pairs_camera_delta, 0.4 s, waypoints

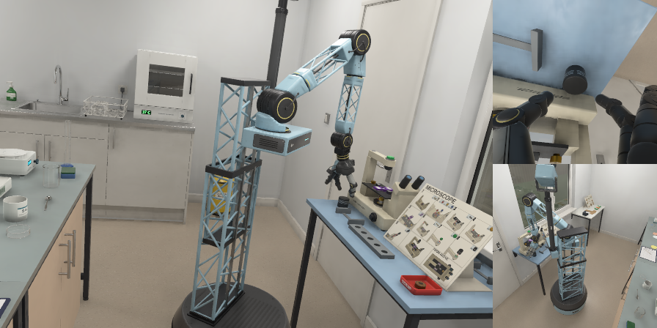R 515 134 2085, 16 91 38, -41 -29 87, 78, tips 0 -52 176, 30 122 159, 0 49 179, -30 125 157. Base. Camera 683, 13 -96 -25

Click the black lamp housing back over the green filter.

position x=-4 y=+27 z=+7 grip=-11 thumb thumb_x=+0 thumb_y=+6 thumb_z=+0 index index_x=+0 index_y=+4 index_z=-4 middle middle_x=+0 middle_y=-6 middle_z=+0 ring ring_x=+0 ring_y=+1 ring_z=+0 | base forward=+0 left=+0 turn_left=+0.0
